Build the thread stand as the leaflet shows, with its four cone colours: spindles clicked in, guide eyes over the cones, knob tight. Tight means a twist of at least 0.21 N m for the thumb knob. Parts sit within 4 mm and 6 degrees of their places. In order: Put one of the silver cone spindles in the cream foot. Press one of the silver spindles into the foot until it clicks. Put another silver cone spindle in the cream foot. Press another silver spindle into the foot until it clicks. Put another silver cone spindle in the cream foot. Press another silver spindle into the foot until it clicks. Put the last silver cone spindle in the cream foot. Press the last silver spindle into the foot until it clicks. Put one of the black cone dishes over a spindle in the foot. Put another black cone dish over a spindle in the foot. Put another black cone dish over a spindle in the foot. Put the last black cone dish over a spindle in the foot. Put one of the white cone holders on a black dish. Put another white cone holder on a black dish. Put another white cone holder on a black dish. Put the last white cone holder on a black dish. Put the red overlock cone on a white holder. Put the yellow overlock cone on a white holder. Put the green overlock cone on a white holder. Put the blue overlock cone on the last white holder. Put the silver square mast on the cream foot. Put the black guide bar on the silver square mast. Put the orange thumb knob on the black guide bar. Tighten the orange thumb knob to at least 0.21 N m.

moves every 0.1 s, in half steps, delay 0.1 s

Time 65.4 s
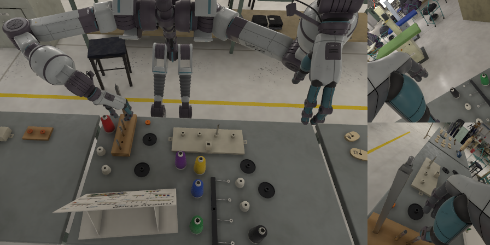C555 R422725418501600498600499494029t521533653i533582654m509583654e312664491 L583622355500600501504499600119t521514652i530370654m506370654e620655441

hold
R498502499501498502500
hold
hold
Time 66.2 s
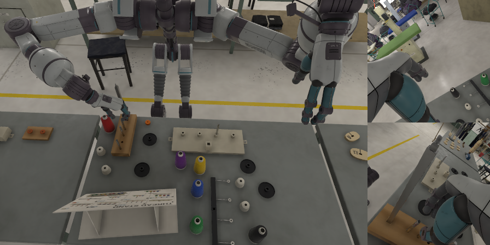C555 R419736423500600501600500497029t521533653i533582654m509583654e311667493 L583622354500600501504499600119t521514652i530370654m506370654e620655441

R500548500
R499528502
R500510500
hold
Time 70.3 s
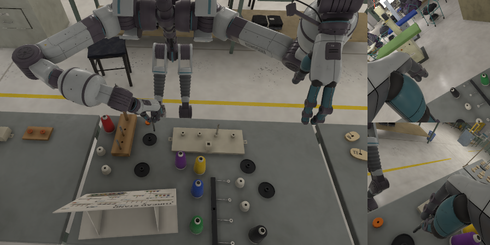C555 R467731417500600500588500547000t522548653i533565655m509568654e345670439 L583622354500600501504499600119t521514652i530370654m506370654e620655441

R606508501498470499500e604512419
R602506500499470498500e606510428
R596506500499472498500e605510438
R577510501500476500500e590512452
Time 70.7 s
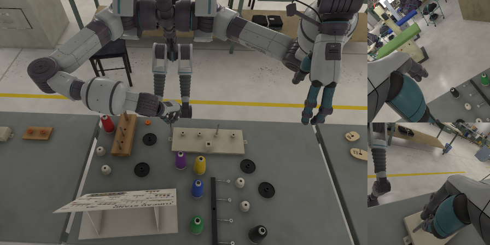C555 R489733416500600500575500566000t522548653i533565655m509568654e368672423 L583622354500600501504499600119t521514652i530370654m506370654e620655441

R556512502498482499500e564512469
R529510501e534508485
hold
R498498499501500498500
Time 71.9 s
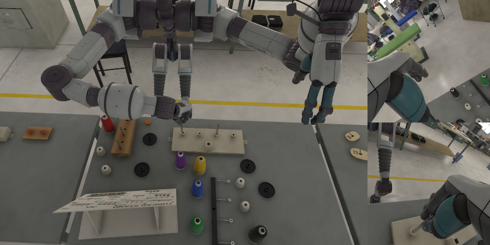C555 R497735418500600499568500573000t522548653i533565655m509568654e374674420 L583622354500600501504499600119t521514652i530370654m506370654e620655441

hold
hold
hold
R502500501
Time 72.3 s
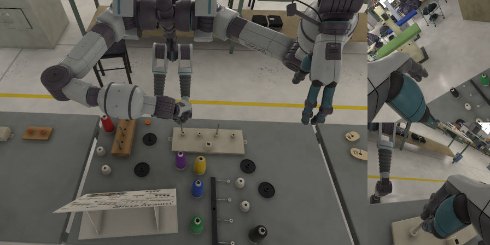C555 R497735418500600500568500573000t522548653i533565655m509568654e374674420 L583622354500600501504499600119t521514652i530370654m506370654e620655441

R504502499
R506506500
R506506500
R504506501
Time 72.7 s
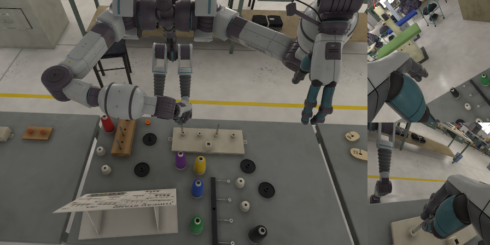C555 R497736418500600500568500573000t522548653i533565655m509568654e375675419 L583622354500600501504499600119t521514652i530370654m506370654e620655441

R502508501
R501512502
R500512500
R500510500
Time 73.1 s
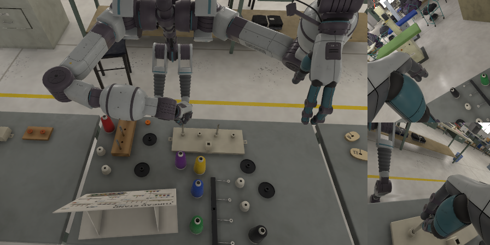C555 R498738418500600500568500573000t522548653i533565655m509568654e376676419 L583622354500600501504499600119t521514652i530370654m506370654e620655441

R501510498
R501510498
R501508496
R501508496e502496499
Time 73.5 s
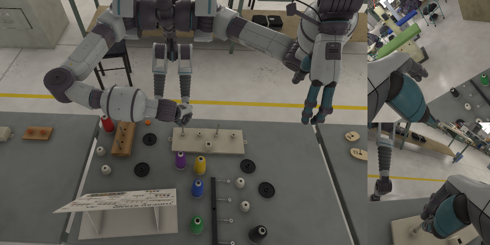C555 R498740418500600500568500573000t522548653i533565655m509568654e376678419 L583622354500600501504499600119t521514652i530370654m506370654e620655441

R501508498
R501508498
R501510498
R501510496
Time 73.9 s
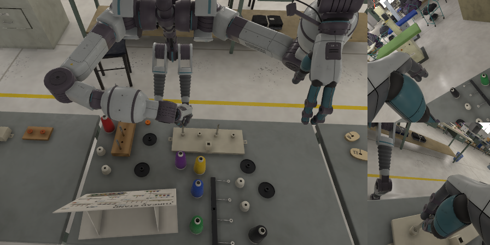C555 R498742418500600500568500573000t522548653i533565655m509568654e376678419 L583622354500600501504499600119t521514652i530370654m506370654e620655441

R501510496
hold
R499498502
hold
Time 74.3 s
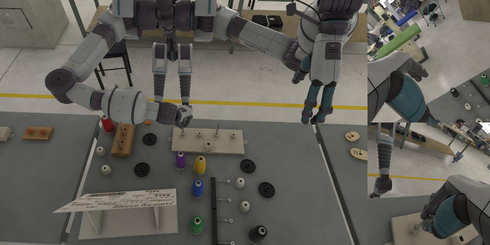C555 R498743417500600500568500573000t522548653i533565655m509567654e376678419 L583622355500600501504499600119t521514652i530370654m506370654e620655441

hold
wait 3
R500500500t500502500i500500499m500499500
Rt500496500i501507500m500505500
Rt500489500i501514501m500512500
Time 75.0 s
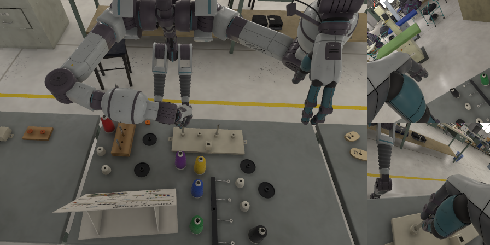C555 R498743417500600500568500573000t522548653i534566654m509568654e376678419 L583622354500600501504499600119t521514652i530370654m506370654e620655441

Rt500487500i500512501m500513500
Ri499511500m500511500
Ri499505499m500504500
hold
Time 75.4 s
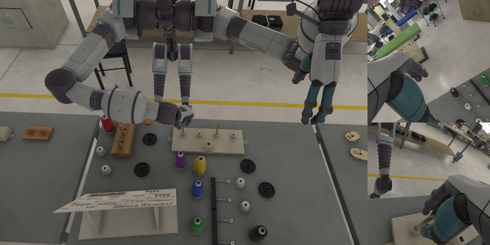C555 R498743417500600500568500573025t522536653i534581655m509582654e376678419 L583622354500600501504499600119t521514652i530370654m506370654e620655441

hold
hold
hold
hold
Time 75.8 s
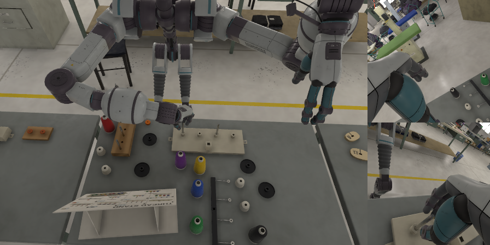C555 R498743417500600500568500573027t522535653i533582654m509582654e376678419 L583622354500600501504499600119t521514652i530370654m506370654e620655441

R500470500
R501442502
R509444511
R520472523e513480491
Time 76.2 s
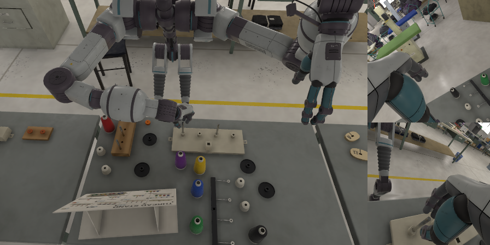C555 R499735417501600499568500573027t522535653i533582654m509582654e376675419 L583622354500600501504499600119t521514652i530370654m506370654e620655441

R527494527
R526504525
R516510517
R505508506
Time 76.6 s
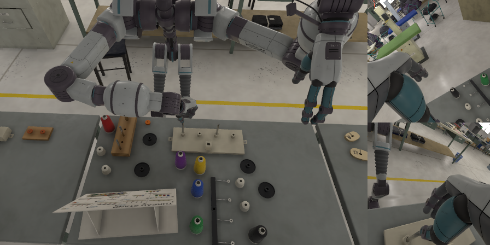C555 R504734423500600500568500573027t522535653i533582654m509582654e380674417 L583622354500600501504499600119t521514652i530370654m506370654e620655441

R498508499
R498510499
R500512500
R500516500
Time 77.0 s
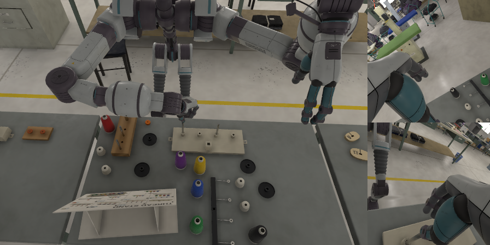C555 R504735423500600499568500573026t522536653i533582654m509582654e380674417 L583622355500600501504499600119t521514652i530370654m506370654e620655441

R500520500t499498500
R500522500t499497501
Rt499497501
R498518499t499497501
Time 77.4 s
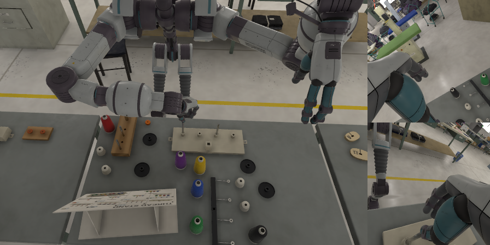C555 R504736423500600498568501573026t522536652i533582654m509582654e380674417 L583622355500600501504499600119t521514652i530370654m506370654e620655441

R499504498t499496501
R499490498e496494501
R501486498t500497501
Rt500500501
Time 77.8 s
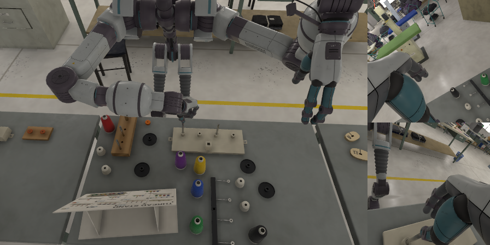C555 R504735423500600499568501573029t521533653i533582654m509582654e380673417 L583622354500600501504499600119t521514652i530370654m506370654e620655441

R499498502t501502500
hold
R500498500t500500499i500501500m500501500
R500484500
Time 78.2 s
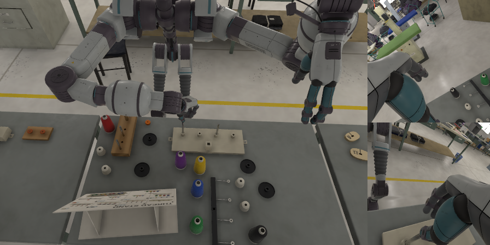C555 R504734423500600500568500573027t521534653i533582654m509582654e380673417 L583622355500600501504499600119t521514652i530370654m506370654e620655441

R492470498t500499500
R464462487500504500500
R430466476500510500500e437478529
R404478466500512500500e411484544
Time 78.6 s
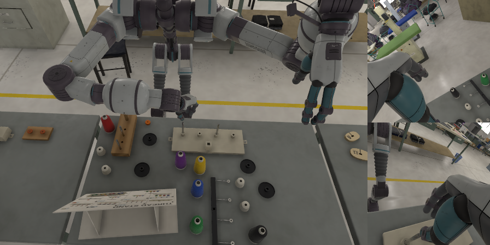C555 R499728421500600499569500572029t521533653i533583654m509583654e373670420 L583622354500600501504499600119t521514652i530370654m506370654e620655441

R392490463502512501500e404492552
R389500460502512501500e410498556
R392502456500512500500e415496558
R393504455499512502500e424498558
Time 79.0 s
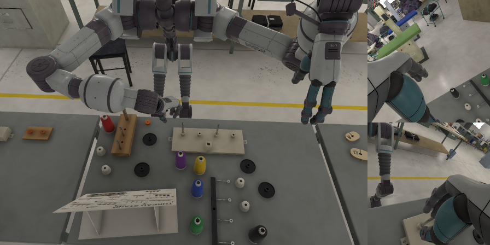C555 R477726414501600500576500565029t521533653i533583654m509583654e353669432 L583622354500600501504499600119t521514652i530370654m506370654e620655441

R393506455501512502500e432500557
R393506453501512502500e439498555
R393508453501512502500e447498551
R394504451499512502500e449496551
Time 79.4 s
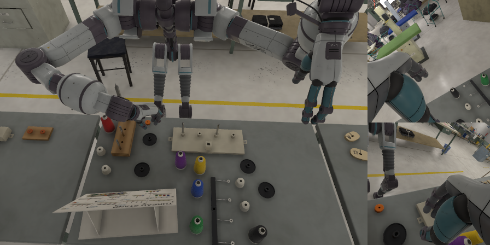C555 R454727405501600500581500559029t521533653i533583654m509583654e340669444 L583622355500600501504499600119t521514652i530370654m506370654e620655441

R396502451499512502500e456496547
R396498451499512502500e461494545
R401498455499512502500e467492540
R417496462
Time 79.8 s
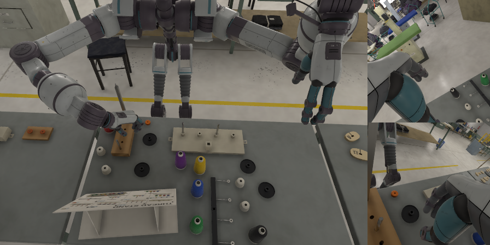C555 R432727395500600500586500551029t521533653i533583654m509583654e331668454 L583622354500600501504499600119t521514652i530370654m506370654e620655441

R438496471500504500500
R465500483
hold
hold
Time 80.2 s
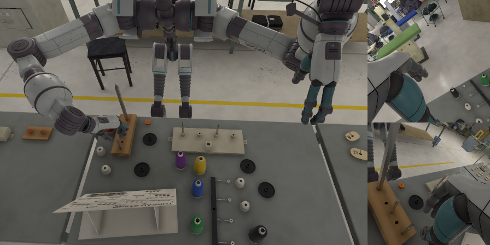C555 R421726390501600500587499549029t521533653i533583654m509583654e329668457 L583622354500600501504499600119t521514652i530370654m506370654e620655441

hold
hold
hold
R490536512501502502500
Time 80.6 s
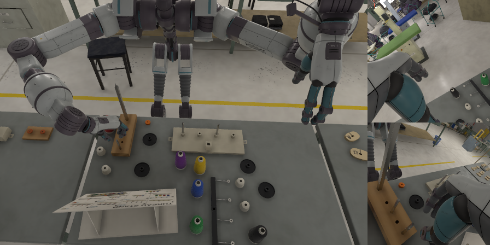C555 R421726390500600500587500549029t521533653i533583654m509583654e329668457 L583622354500600501504499600119t521514652i530370654m506370654e620655441

R482572524e488520519
R485586521e491524516
R493570508
R499548502
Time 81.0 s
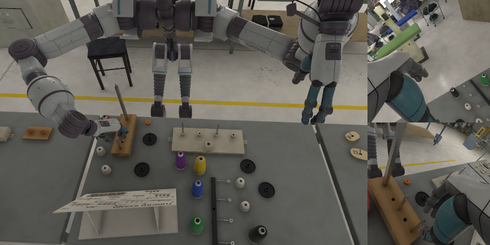C555 R418740393499600501588500548029t521533653i533583654m509583654e328673459 L583622354500600501504499600119t521514652i530370654m506370654e620655441

R502528501
hold
R500502500
hold
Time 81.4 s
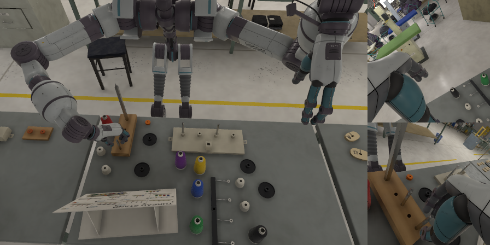C555 R419745393499600501588500548029t521533653i533583654m509583654e328674459 L583622354500600501504499600119t521514652i530370654m506370654e620655441

hold
Rt500502500m500499500
Rt500505500i500496500m500496500
Rt500505500
Rt500505500i500496500m500496500
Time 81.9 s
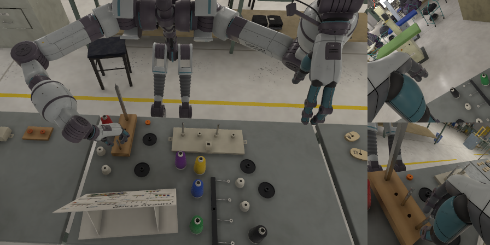C555 R419745393499600500588500548024t521536653i533581654m509580654e328674459 L583622354500600501504499600119t521514652i530370654m506370654e620655441

Rt500504500i500496500m500496500
Rt500504500i500496500m500496500
Rt500504500i500496500m500496500
Rt500504500i500496500m500496500
